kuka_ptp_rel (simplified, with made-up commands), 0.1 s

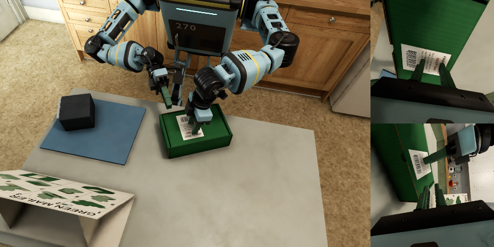R joints 78 33 -64 121 10 -56 143, 563 -21 1012, 81 52 -28, 23 16 96, 14. L joints 122 19 -95 70 98 -80 -13, 622 84 986, 10 -14 -98, 89 45 3, 36. Torso joints 421. Base. Camera 1141 138 1714, -58 -9 -81, -21 98 3

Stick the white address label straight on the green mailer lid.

R: PTP_REL {A1 4.17, A2 2.20, A3 -0.91, A4 -3.26, A5 8.62, A6 3.03, A7 -4.30}
L: PTP_REL {A1 -0.05, A2 0.40, A3 -0.15, A4 2.15, A5 -0.29, A6 0.38, A7 1.74}
